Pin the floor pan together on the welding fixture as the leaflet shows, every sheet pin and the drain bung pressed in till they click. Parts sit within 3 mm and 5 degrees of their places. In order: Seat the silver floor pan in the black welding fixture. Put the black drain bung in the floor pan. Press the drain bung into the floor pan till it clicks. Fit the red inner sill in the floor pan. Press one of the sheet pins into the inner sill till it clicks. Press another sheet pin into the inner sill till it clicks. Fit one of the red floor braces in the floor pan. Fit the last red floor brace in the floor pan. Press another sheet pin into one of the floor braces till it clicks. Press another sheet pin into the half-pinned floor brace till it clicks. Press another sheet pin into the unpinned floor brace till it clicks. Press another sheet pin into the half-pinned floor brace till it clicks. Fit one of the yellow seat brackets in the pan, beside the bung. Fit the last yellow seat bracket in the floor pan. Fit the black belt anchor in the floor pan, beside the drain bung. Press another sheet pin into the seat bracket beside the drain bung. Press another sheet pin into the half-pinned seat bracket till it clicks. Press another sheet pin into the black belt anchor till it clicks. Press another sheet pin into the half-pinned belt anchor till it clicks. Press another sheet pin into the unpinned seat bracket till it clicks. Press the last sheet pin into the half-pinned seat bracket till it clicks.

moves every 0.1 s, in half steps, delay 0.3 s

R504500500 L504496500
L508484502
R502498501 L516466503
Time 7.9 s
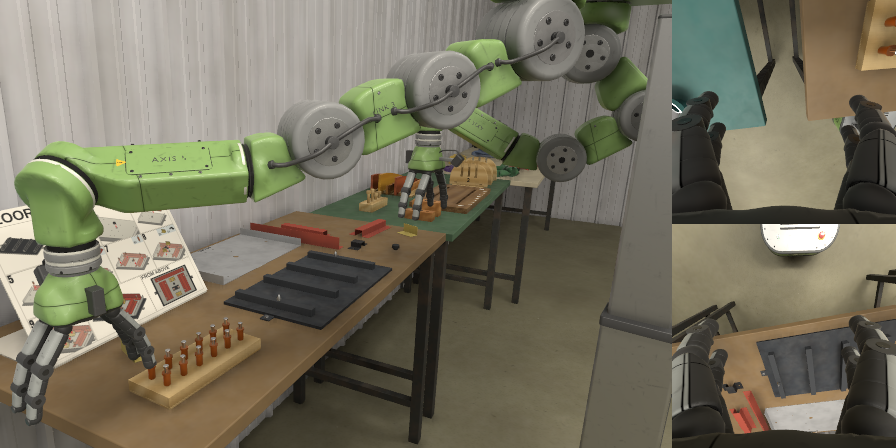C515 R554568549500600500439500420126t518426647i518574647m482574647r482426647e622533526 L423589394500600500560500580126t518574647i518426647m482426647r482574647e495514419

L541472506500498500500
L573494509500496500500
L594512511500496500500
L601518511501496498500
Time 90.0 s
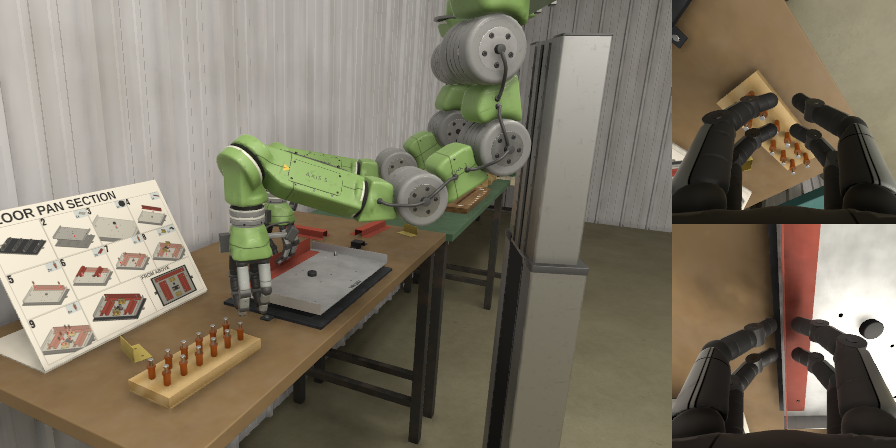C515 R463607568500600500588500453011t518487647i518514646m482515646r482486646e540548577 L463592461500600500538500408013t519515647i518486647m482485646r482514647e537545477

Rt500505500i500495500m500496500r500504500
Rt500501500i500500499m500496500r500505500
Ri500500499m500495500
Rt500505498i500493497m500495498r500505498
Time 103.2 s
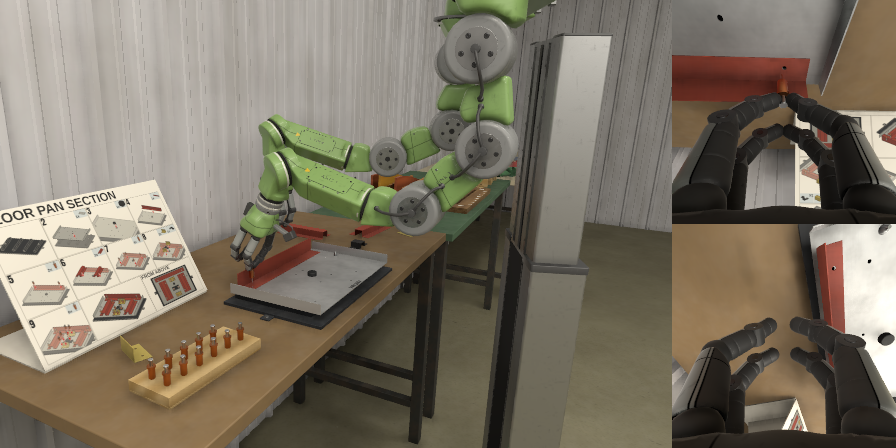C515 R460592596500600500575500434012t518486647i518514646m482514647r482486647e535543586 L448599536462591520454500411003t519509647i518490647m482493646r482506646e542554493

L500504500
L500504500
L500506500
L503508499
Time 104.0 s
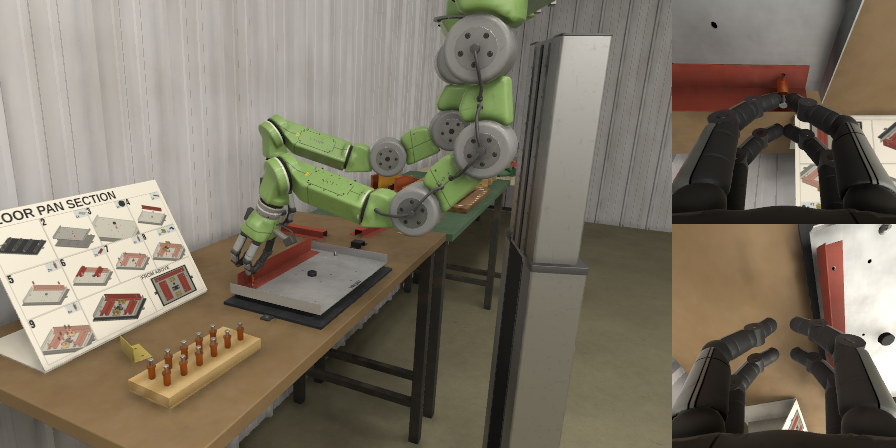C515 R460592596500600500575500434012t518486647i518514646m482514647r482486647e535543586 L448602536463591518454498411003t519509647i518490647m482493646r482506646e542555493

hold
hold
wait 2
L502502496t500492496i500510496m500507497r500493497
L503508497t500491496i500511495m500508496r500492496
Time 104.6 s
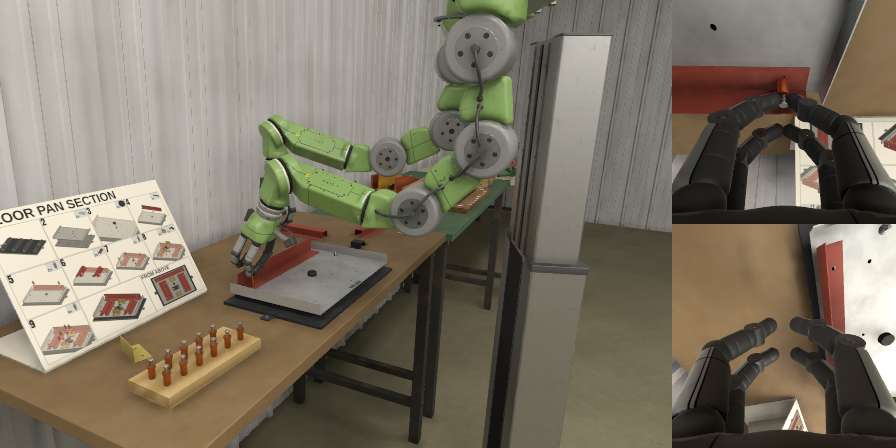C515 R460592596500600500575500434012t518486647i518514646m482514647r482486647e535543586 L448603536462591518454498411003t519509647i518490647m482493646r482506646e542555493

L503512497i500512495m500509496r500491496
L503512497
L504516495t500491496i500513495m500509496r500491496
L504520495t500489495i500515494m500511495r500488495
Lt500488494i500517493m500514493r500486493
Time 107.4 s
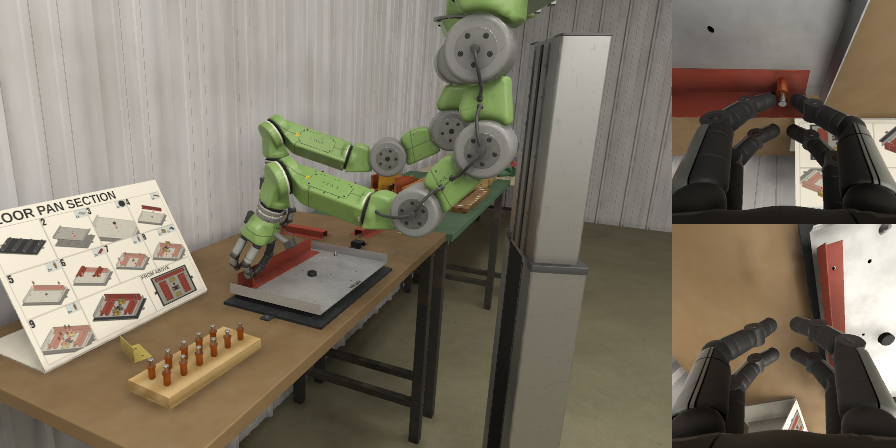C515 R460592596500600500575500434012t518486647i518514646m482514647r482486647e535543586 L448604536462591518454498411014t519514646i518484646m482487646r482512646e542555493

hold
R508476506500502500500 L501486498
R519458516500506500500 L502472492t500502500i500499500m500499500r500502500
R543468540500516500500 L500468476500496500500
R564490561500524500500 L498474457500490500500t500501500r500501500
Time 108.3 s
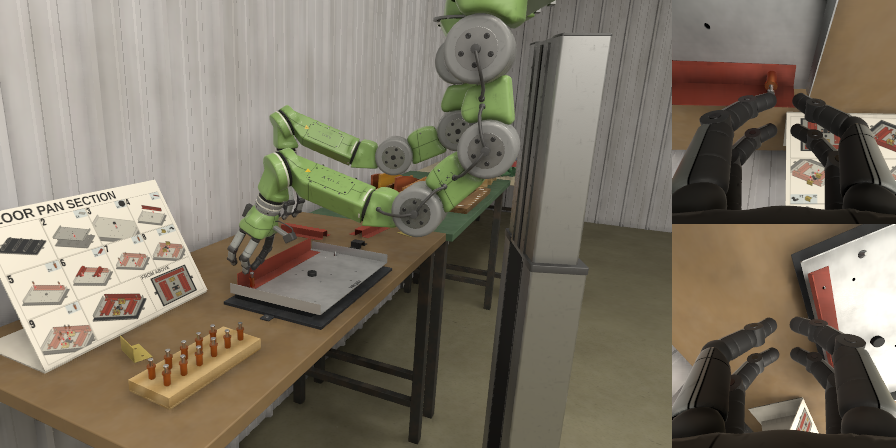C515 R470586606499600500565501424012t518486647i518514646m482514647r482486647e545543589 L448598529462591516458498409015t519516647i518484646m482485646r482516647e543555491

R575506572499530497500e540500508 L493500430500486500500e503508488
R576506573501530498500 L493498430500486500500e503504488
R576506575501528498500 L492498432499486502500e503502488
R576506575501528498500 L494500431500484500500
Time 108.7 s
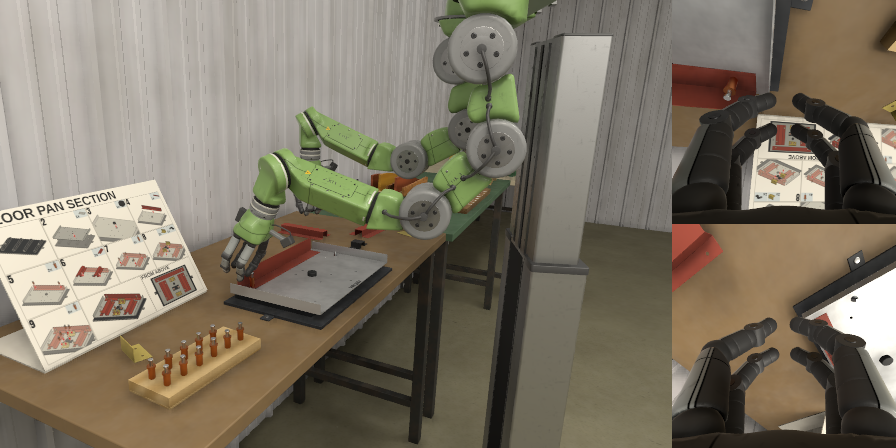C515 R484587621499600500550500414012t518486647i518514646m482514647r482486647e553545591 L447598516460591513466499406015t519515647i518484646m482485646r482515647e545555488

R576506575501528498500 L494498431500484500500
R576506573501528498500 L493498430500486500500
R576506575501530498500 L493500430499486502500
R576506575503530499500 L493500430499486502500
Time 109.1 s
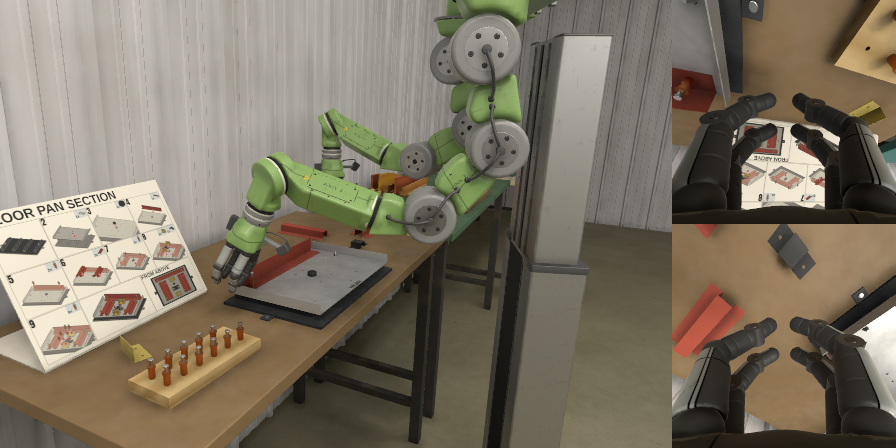C515 R501589639499600499528500404012t518486647i518514646m482514647r482486647e561546594 L445598499459591509478500402015t519515647i518484646m482485646r482515647e545556485

R576506575503528499500 L494500431500486500500
R576506575501528498500 L494498433500484500500
R575506572501528498500 L495498436500486500500
R573504571503528499500 L495502440500488500500
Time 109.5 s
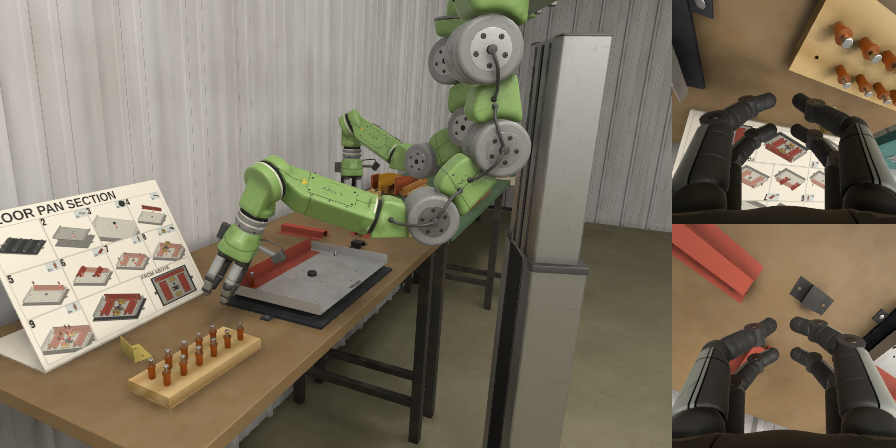C515 R517590655499600500507500400012t518486647i518514646m482514647r482486647e564546597 L443598484458591505488500401015t519515647i518484646m482485646r482515647e545556483

R563504560503524499500 L498512457498490499500
R547502546500518500500 L498518475497494501500
R526500525 L501512489
hold
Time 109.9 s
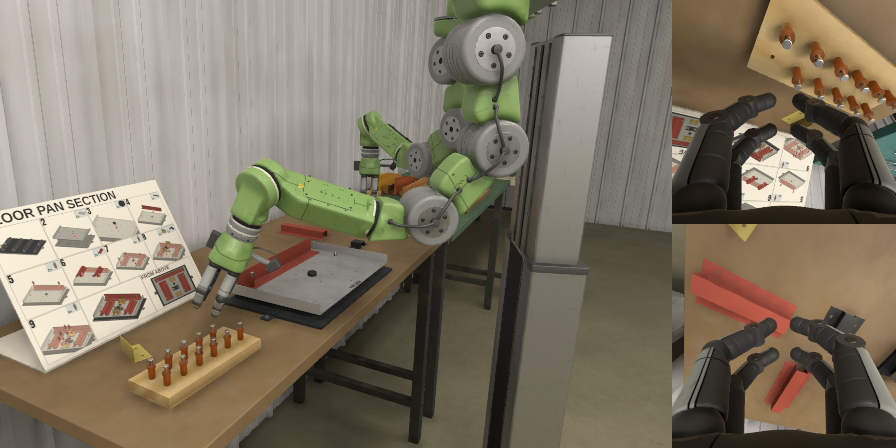C515 R531592669499600500488499401012t518486647i518514646m482514647r482486647e565546603 L442598472458591502497501400015t519515647i518484646m482485646r482515647e543556481

R503500499503500499500
hold
R502498496
hold
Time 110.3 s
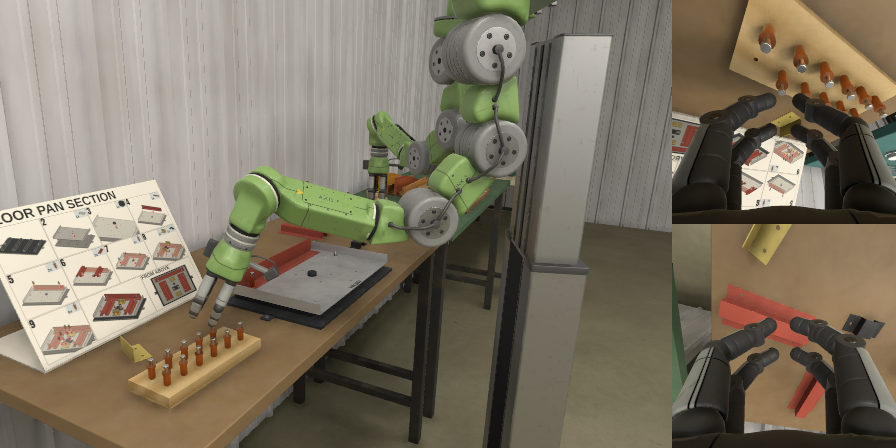C515 R537592676499600499480499402012t518486647i518514646m482514647r482486647e566546606 L441601469458591500499500400015t519515647i518484646m482485646r482515647e543556480

hold
R501498498 L500498500
hold
hold
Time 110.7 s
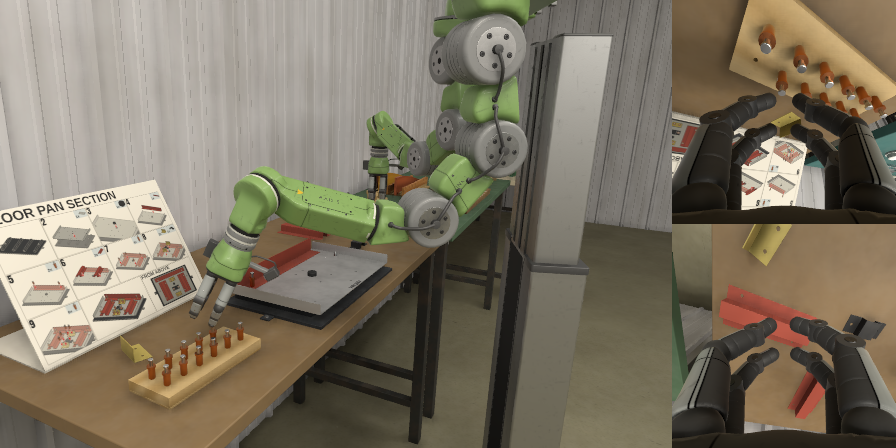C515 R537592676500600500480500402012t518486647i518514646m482514647r482486647e566546606 L441601469458591500499500400015t519515647i518484646m482485646r482515647e543556480

R502498496 L501500498
hold
R501498498
L500504500
L495516502
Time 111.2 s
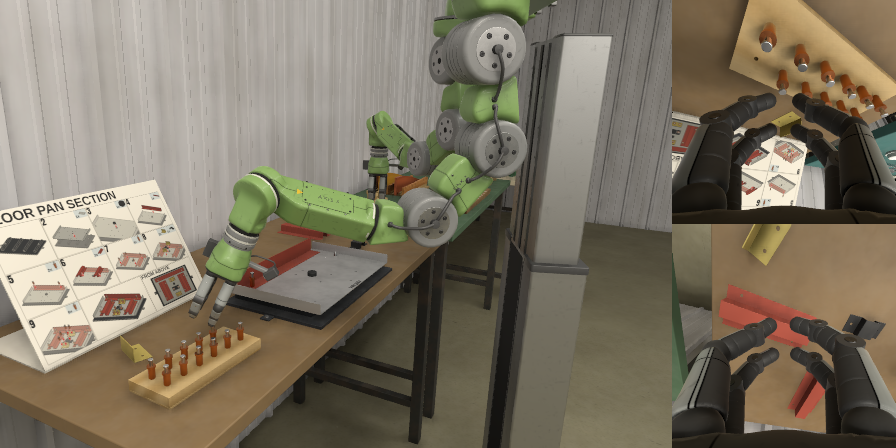C515 R537592676500600500480500402012t518486647i518514646m482514647r482486647e566546606 L441601469458591500499500400015t519515647i518484646m482485646r482515647e543556480

L495522502503500499500
L498520499
L501514498t500499500i500501500m500501500r500498500
L503510499t500495498i500506498m500506498r500493498
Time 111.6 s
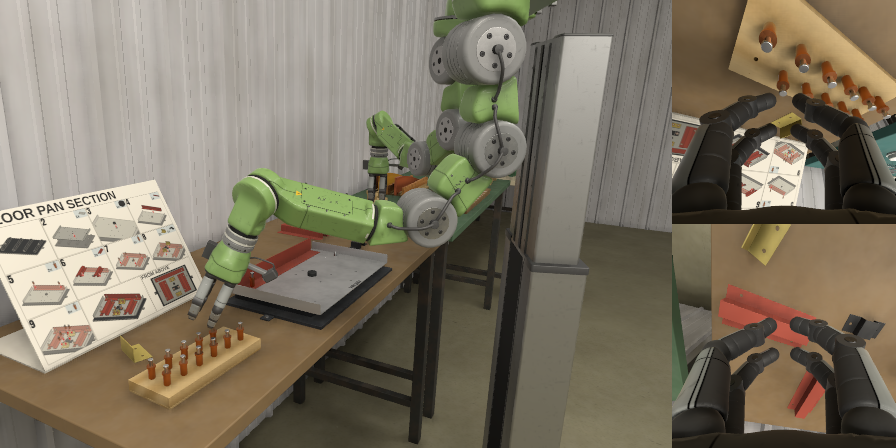C515 R537592676500600500480500402012t518486647i518514646m482514647r482486647e566546606 L440602469458591500499500400015t519515647i518484646m482485646r482515647e542556480

Lt500499500i500501500m500501500r500499500
Lt500496499i500505498m500505498r500495498
Lt500500501i500500501m500500501r500499501
Lt500497501i500502501m500503501r500497501
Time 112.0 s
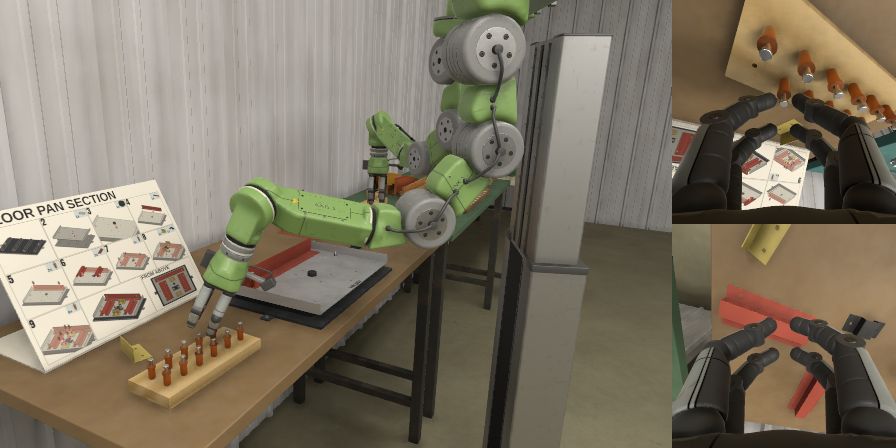C515 R537592676500600500480500402012t518486647i518514646m482514647r482486647e566546606 L440606469458591501499501400012t519514646i518486646m482486646r482514646e542557480

L503500499t500497500i500502501r500498501
Lt500495500i500504500m500504500r500496500
Lt500501500i500499500m500505500r500495500
Lt500501500r500495500
Lt500498499i500502499m500501499r500499499
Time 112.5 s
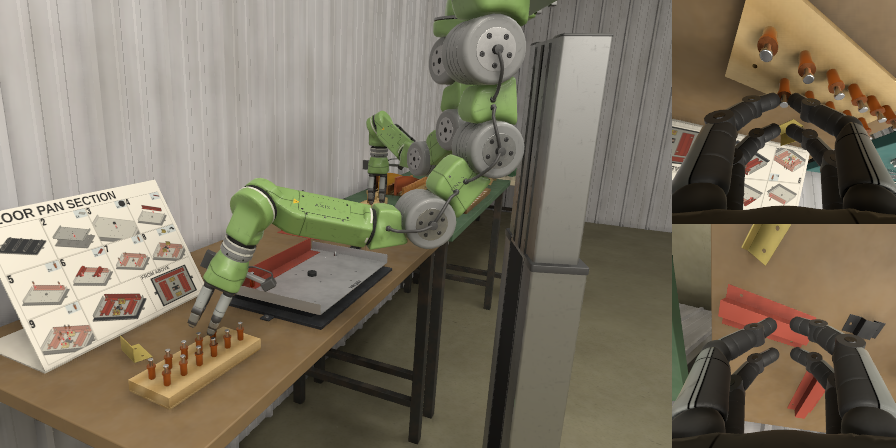C515 R537592676500600500480500402012t518486647i518514646m482514647r482486647e566546606 L440606469458591501499501400006t519511647i518488646m482490646r482510647e542557480

L501500498t500494498i500508498m500505497r500495497
Lt500493498r500494497
Li500508497
Lt500495498m500505498
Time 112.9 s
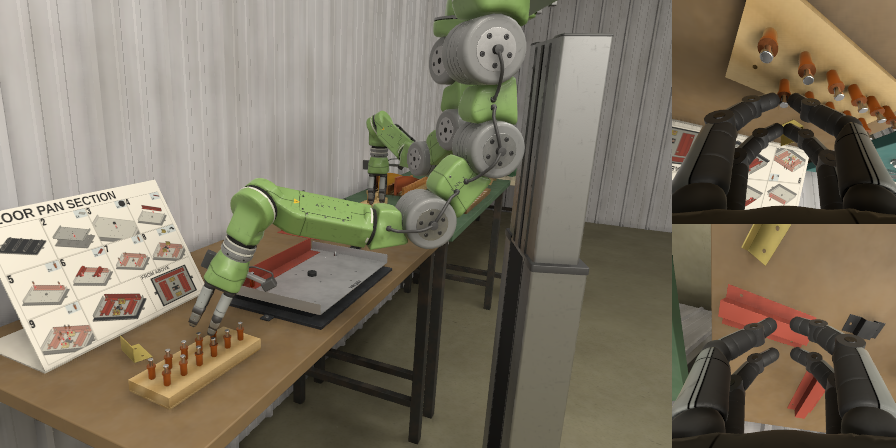C515 R537592676500600500480500402012t518486647i518514646m482514647r482486647e566546606 L440606469458591501499501400007t519511647i518488646m482493647r482506647e542557480

hold
hold
L501490498i500506498m500504498r500496498
L501478498
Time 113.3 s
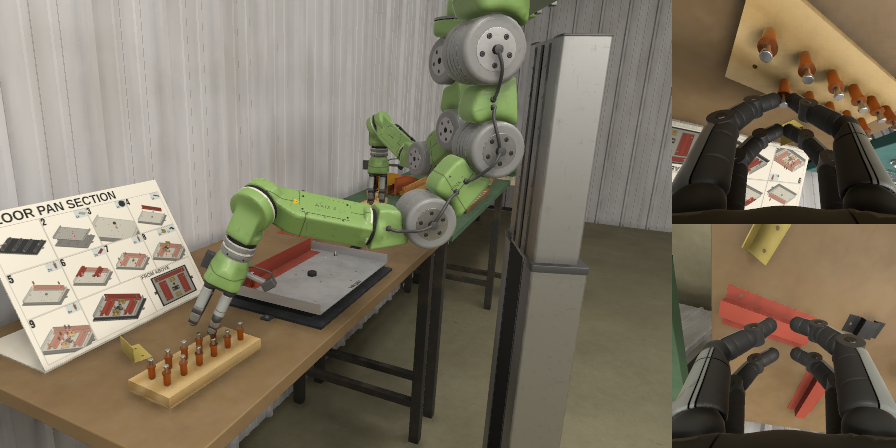C515 R537592676500600500480500402012t518486647i518514646m482514647r482486647e566546606 L440606469458591501499501400004t519509647i518489647m482493646r482506646e542557480

L501472498t500496499m500503499
L503470499
L503454503r500497499
L505440513500502500500
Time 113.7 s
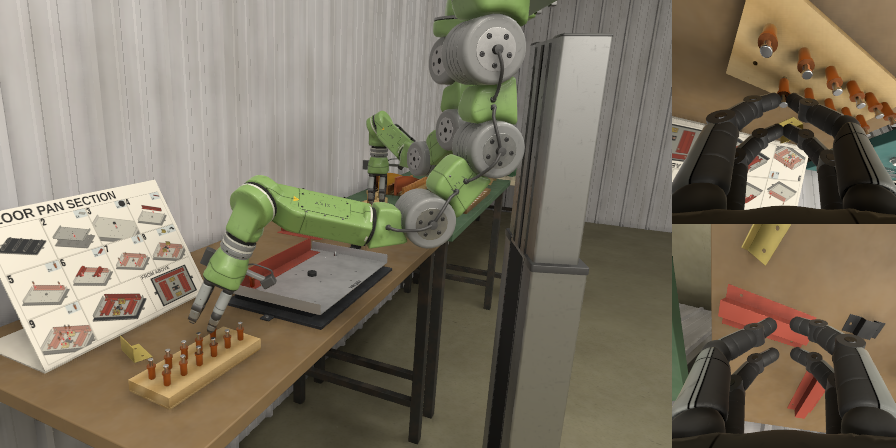C515 R537592676500600500480500402012t518486647i518514646m482514647r482486647e566546606 L440604469458591501499501400004t519509646i518489647m482493646r482506646e542556480

L518452548500506500500
L530476582500510500500
L535492600500512500500
L537498605500512500500
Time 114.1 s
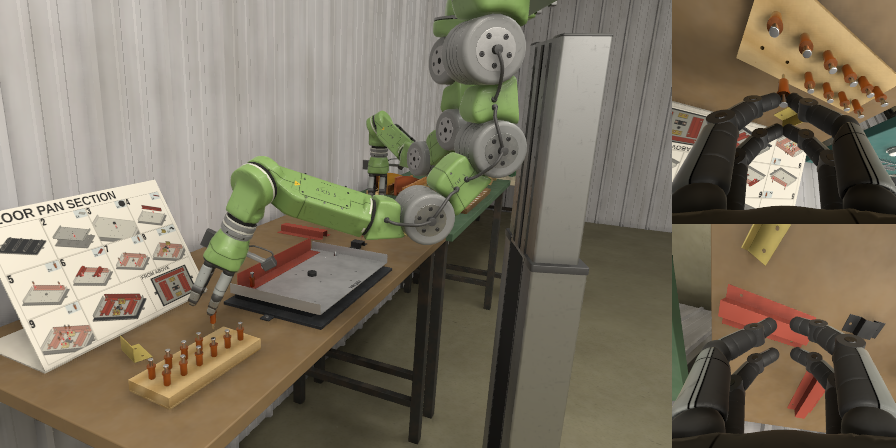C515 R537592676500600500480500402012t518486647i518514646m482514647r482486647e566546606 L440594471458591501499501400004t519509647i518489647m482493646r482506646e541554480

L537498605500512500500t500495498i500507497m500505498r500495498
L537500605503512499500i500508497m500506498r500494498
L537500605503512499500
L538500604500512500500
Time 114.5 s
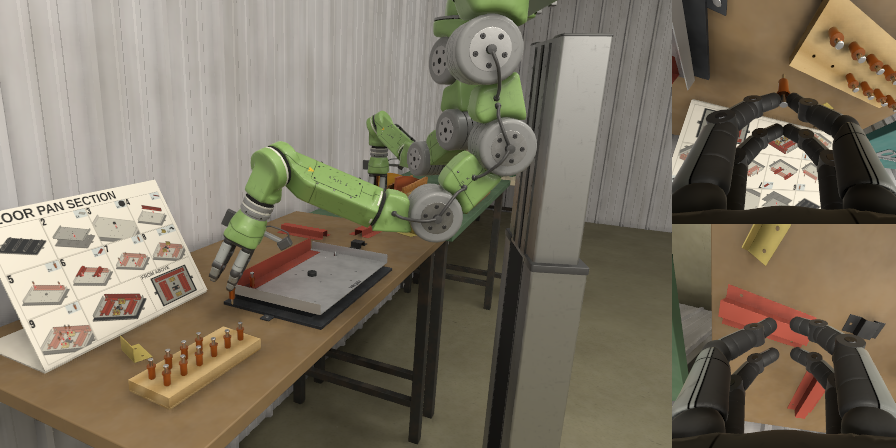C515 R537592676500600500480500402012t518486647i518514646m482514647r482486647e566546606 L447591491458591504491500400004t519509647i518489647m482493646r482506646e548555484

L537500605500512500500
Re500498500 L537500605503512499500e497506516
L537500605503512499500
L536500603503512499500
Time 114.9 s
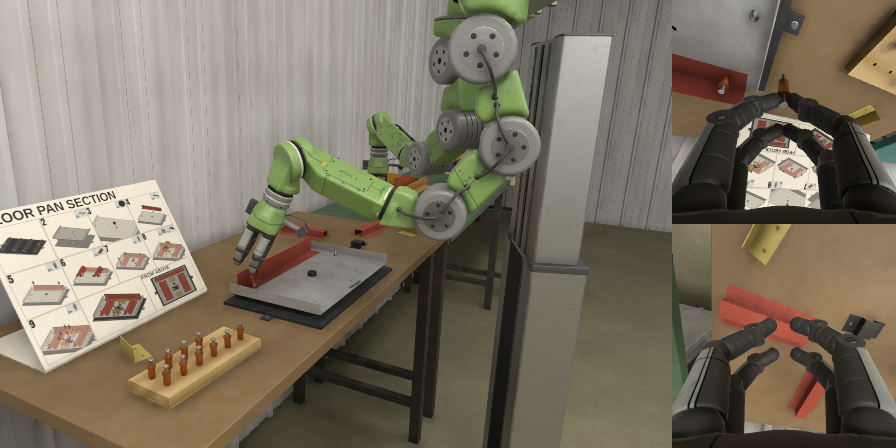C515 R537592676500600500480500402012t518486647i518514646m482514647r482486647e566546606 L454591514458591507483499401004t519509647i518489647m482493646r482506646e551555487

L536498603503512499500
L536498603502512501500
L538498604500512500500
L537498605501512498500
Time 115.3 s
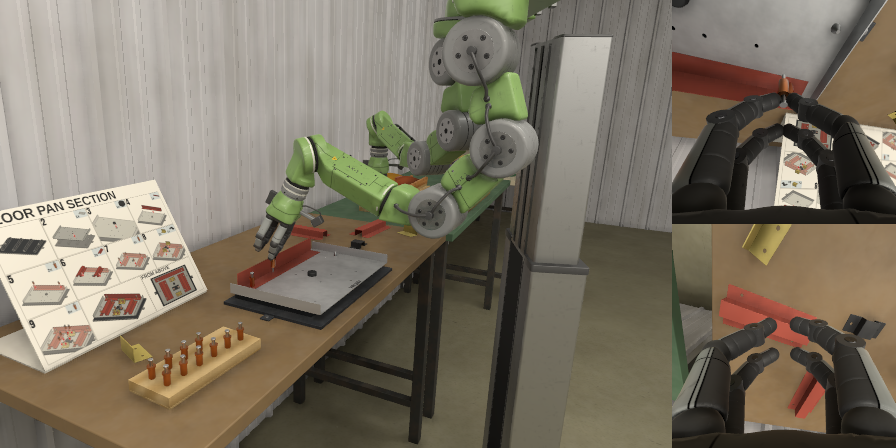C515 R537592676500600500480500402012t518486647i518514646m482514647r482486647e566546606 L462591538459591510475500403004t519509647i518489647m482493646r482506646e550555491

L537498605503512499500
L536498603502512501500
L536498603502512501500
L538500604503512499500
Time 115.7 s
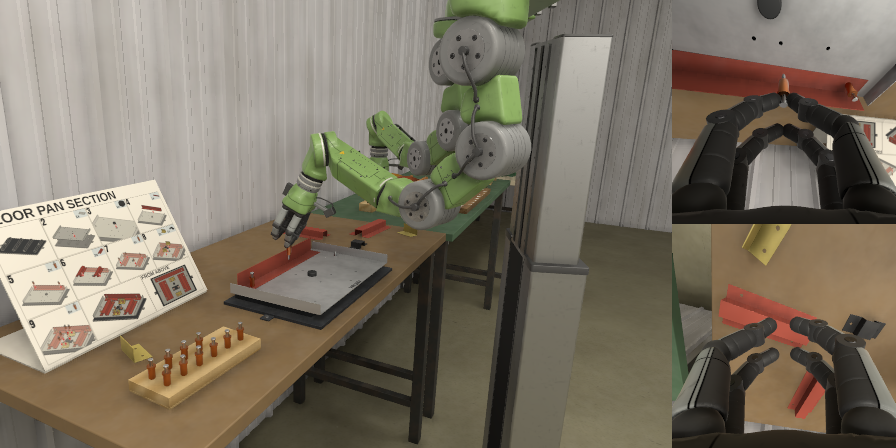C515 R537592676500600500480500402012t518486647i518514646m482514647r482486647e566546606 L470591564460591514466499406004t519509647i518489646m482493646r482506646e546553502

L536504598503512499500
L531512589503510499500
L522530557500508500500
L511542523
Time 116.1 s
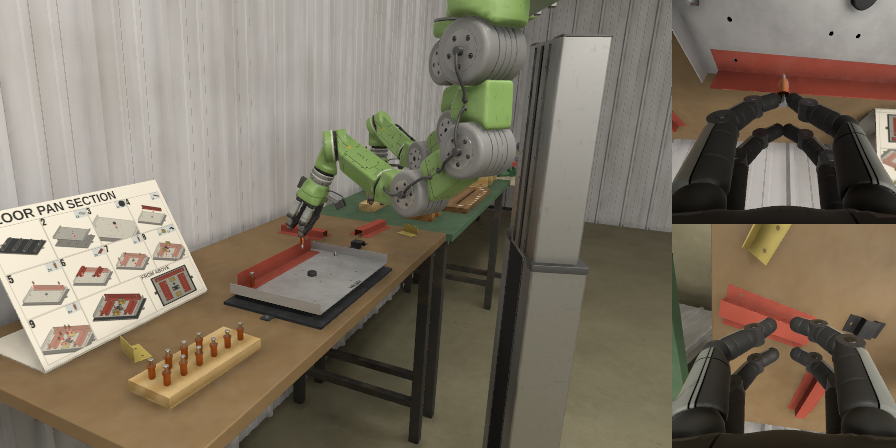C515 R537592676500600500480500402012t518486647i518514646m482514647r482486647e566546606 L477592584461591517459499409004t519509647i518489646m482493646r482506646e544550511

R502498496 L504530502
L499508497
L500500496i500506498m500505498r500496498
Lm500504498
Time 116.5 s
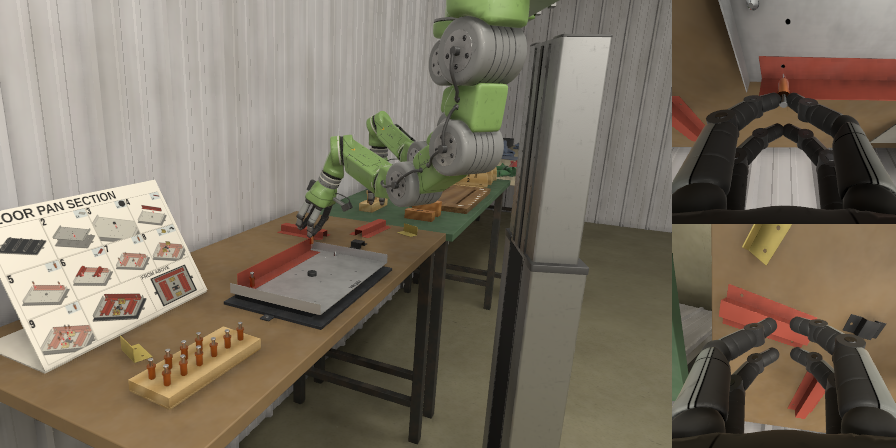C515 R537592676500600500480500402012t518486647i518514646m482514647r482486647e566546606 L481599598462591518454499411004t519509647i518489646m482493646r482506646e543548519

L502500496502500501500
Li500506498
L502500496500500500500
L503504497498500499500
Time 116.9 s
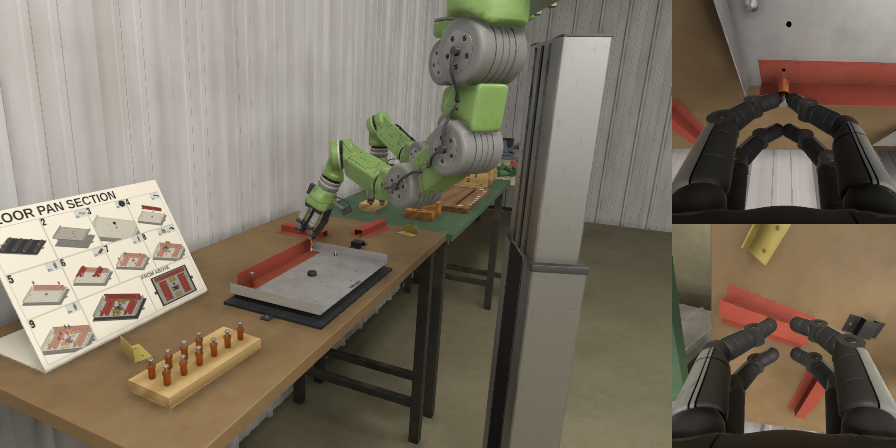C515 R537592676500600500480500402012t518486647i518514646m482514647r482486647e566546606 L481599598462591519454500411004t519509647i518489647m482493646r482506646e543548519

L503506497
L501506498
L498504499
L497504501
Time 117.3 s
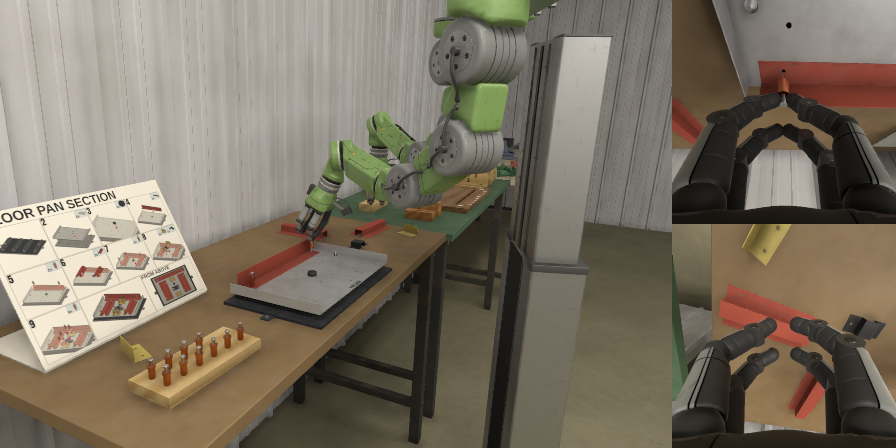C515 R537592676500600500480500402012t518486647i518514646m482514647r482486647e566546606 L481600598462591519454500411004t519509647i518489647m482493646r482506646e543549519

L498504499
L501506498
L503506497
hold
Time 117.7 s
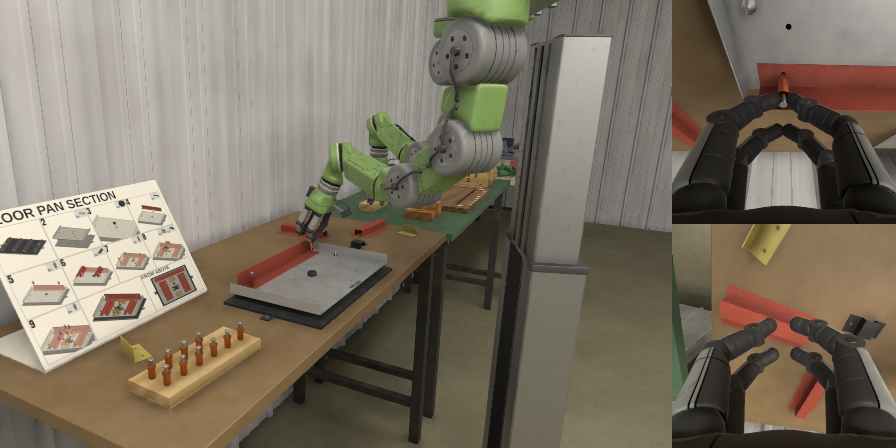C515 R537592676500600500480500402012t518486647i518514646m482514647r482486647e566546606 L481601598463591519454499411004t519509647i518489647m482493646r482506646e543548519

L502500496
hold
hold
hold
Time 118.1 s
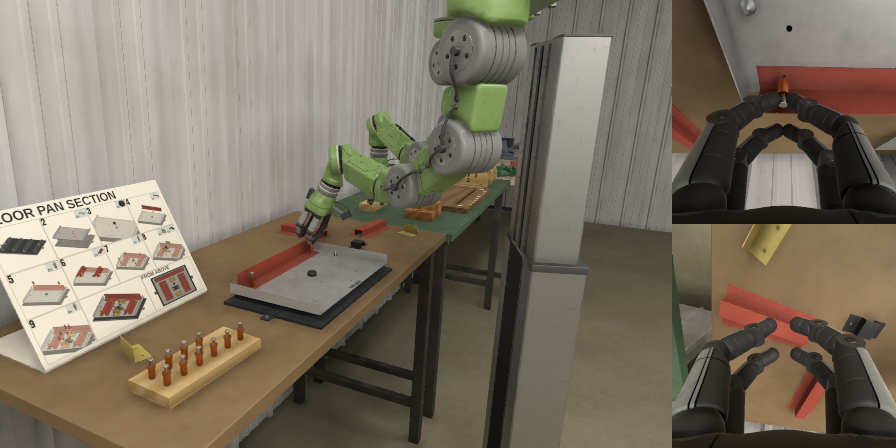C515 R537592676500600500480500402012t518486647i518514646m482514647r482486647e566546606 L481603598463591519454499411004t519509647i518489647m482493646r482506646e543549519

L503504499t500495498i500508497m500506498r500494498
L503508499t500493496i500511495m500509496r500492496
L502510496t500492496i500512495r500491495
L503512495m500510496
L503516493t500491496i500512495m500511495r500490495
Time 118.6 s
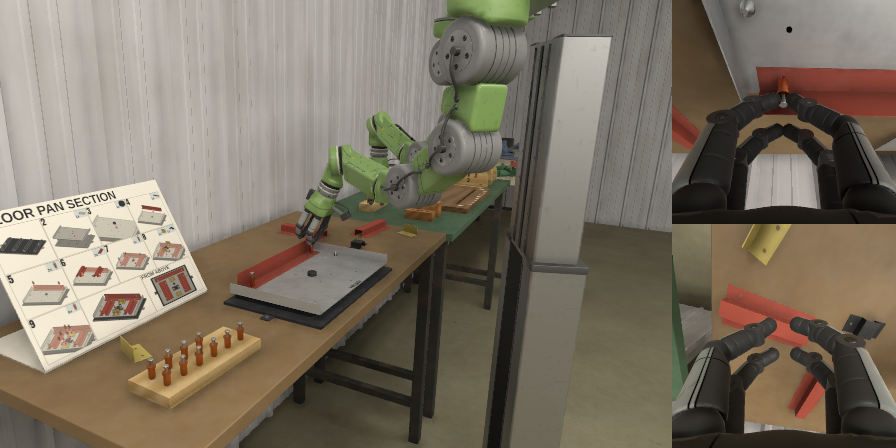C515 R537592676500600500480500402012t518486647i518514646m482514647r482486647e566546606 L481603598463591519454499411004t519509647i518489647m482493646r482506646e543549519

L502518490t500490496i500514494m500513494r500487494
L502520490t500488495i500517493m500515493r500485493
L502518492t500487494i500519491m500517491r500483491
Lt500485493i500521491m500519490r500481490
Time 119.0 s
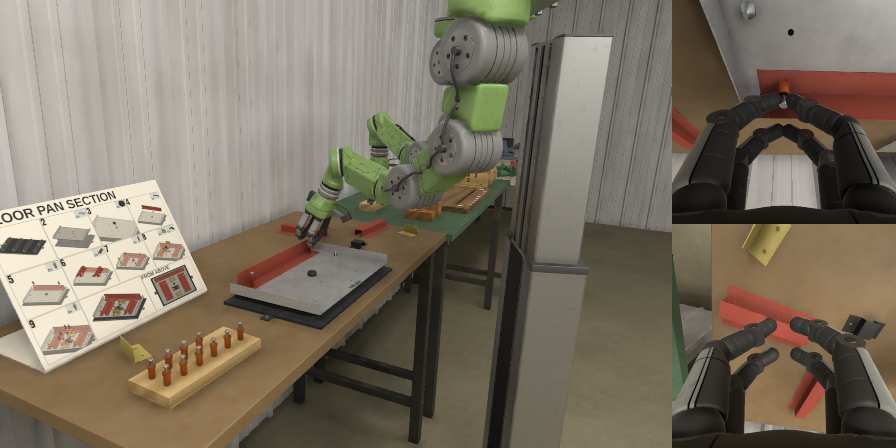C515 R537592676500600500480500402012t518486647i518514646m482514647r482486647e566546606 L481604598462591520454500411003t518508646i518489646m482494646r482505646e543549519

Lt500484492i500523489m500521488r500479488
L503516493
L503508495m500520489
L502500496
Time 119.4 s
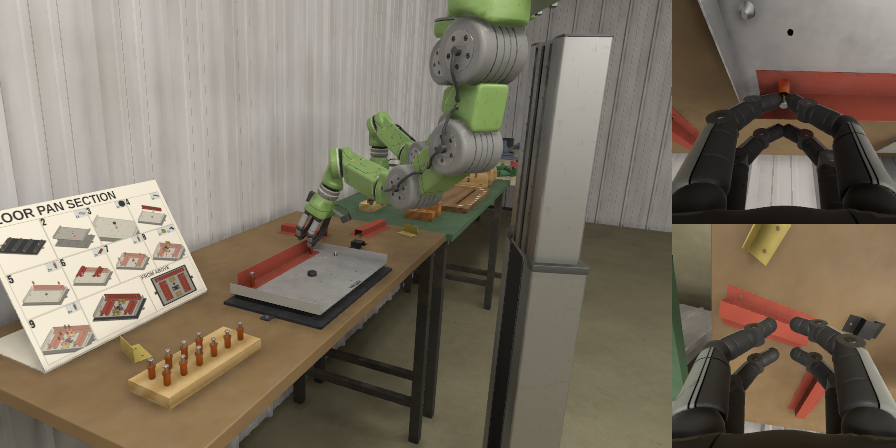C515 R537592676500600500480500402012t518486647i518514646m482514647r482486647e566546606 L481604598463591520454500411002t518508646i518490646m482495645r482505645e543549519

L501496498
L501492498
Lt500486494i500519492m500517491r500482491
Lt500488495i500517493m500515493r500485493
Lt500486493i500520491m500517491r500482491
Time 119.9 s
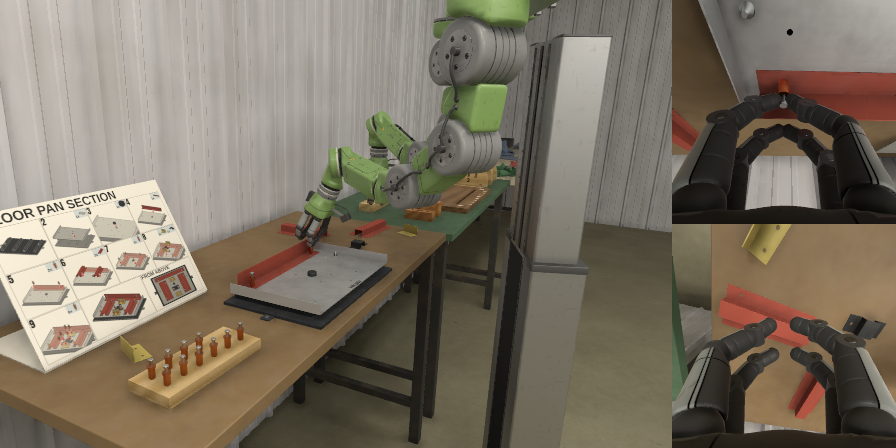C515 R537592676500600500480500402012t518486647i518514646m482514647r482486647e566546606 L481604598463591519454500411002t518508646i518490646m482495645r482505645e543549519

Lt500485492i500522489m500519490r500480489
Lt500488494i500518492m500516492r500484492
L501496498t500496499i500506498m500506498r500495498
L501498498t500501500i500499500m500499500r500501500
Lt500501500i500498500m500499500r500501500
L502500496t500502500i500498500m500498500r500502500
Lt500502500i500498500m500498500r500502500
Lt500505500i500496500m500495500r500506500
Lt500504499m500495500r500506500
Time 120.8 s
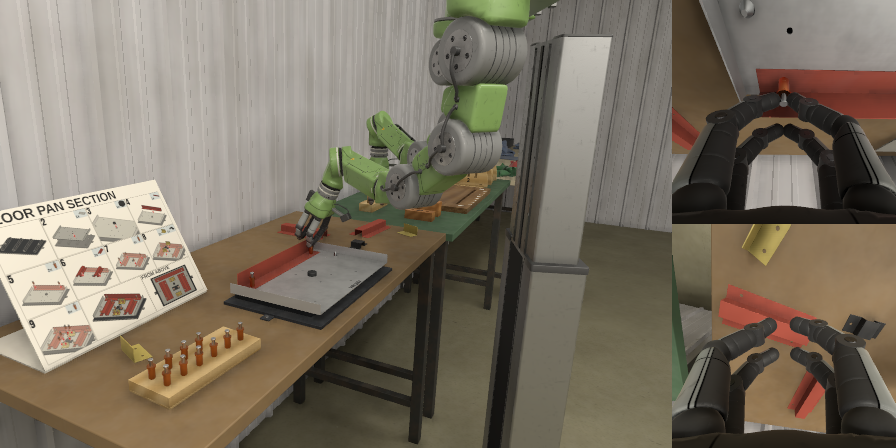C515 R537592676500600500480500402012t518486647i518514646m482514647r482486647e566546606 L481604598462591519454499411007t519510647i518487647m482492646r482507646e543549519

Li500499499m500495500
Li500501500
L503500495
Lr500501500
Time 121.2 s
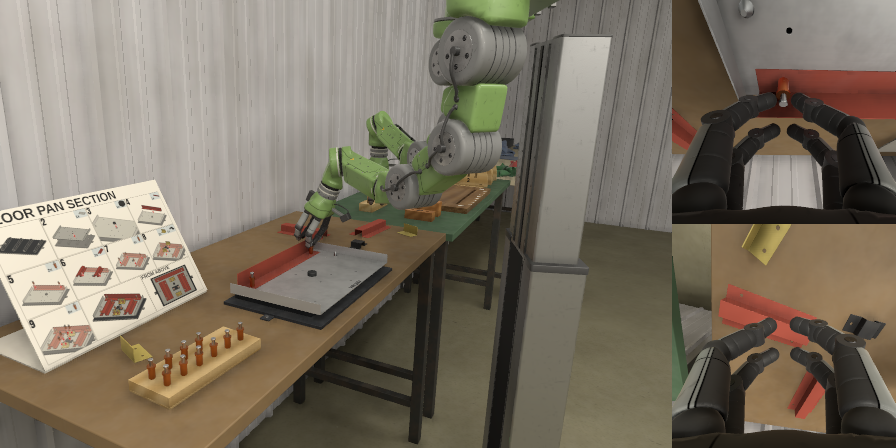C515 R537592676500600500480500402012t518486647i518514646m482514647r482486647e566546606 L481604598463591519454499411014t519515647i518484647m482487646r482513646e543549519

hold
hold
R501490498 L501476487501498498500
R501482498 L499456473501494498500
R503480499500492500500 L493462439501484494500
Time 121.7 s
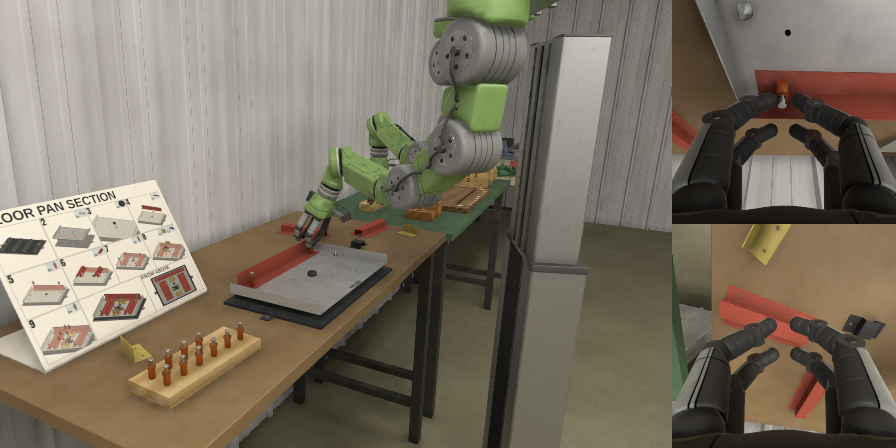C515 R537592676500600500480500402012t518486647i518514646m482514647r482486647e566546606 L481604598463591519454499411013t519515646i518485647m482486646r482514646e543549519

R502482501500484500500 L488480406500476491500
R499488502500476500500 L486490392501472489500
R498498504500472500500 L486494392502472490500
R497506505500472500500e497496505 L486496392501472489500e512514450
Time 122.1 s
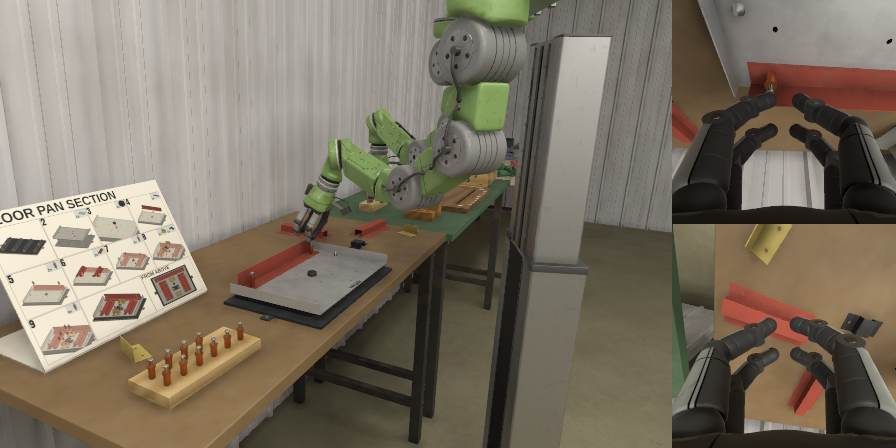C515 R537590676500600500483500402012t518486647i518514646m482514647r482486647e566544606 L480598591464592517459501409014t519515646i518485647m482486646r482514646e543549515

R497510505500470500500t500498500i500503500m500502500r500497500 L484496391501470489500e512510455
R499512506502470501500t500492500i500508500m500508500r500491500 L484494391501470489500e512504459
R500512504502470501500t500487500i500514500m500513500r500486500 L486494392501470489500e513502462
R498512504502470501500t500488500m500512500r500488500 L487496390501472489500
